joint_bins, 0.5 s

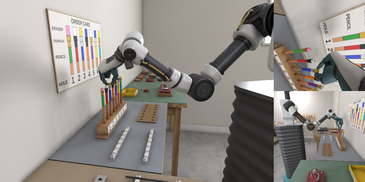R joints 37 3 88 -27 -87 -12, 575 -365 1087, -7 -53 -84, 99 -13 0, 2, tips 15 34 125, 16 58 126, 7 44 71, -10 40 63, -22 40 57. Torso joints 439. Base. Camera 612 414 1254, -20 -95 -26, -98 21 -1

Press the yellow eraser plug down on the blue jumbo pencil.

131 132 132 138 120 129 22 128 125 128 128 132 128 128 128 130 128 128 129 128 128 129 128 128 128 128
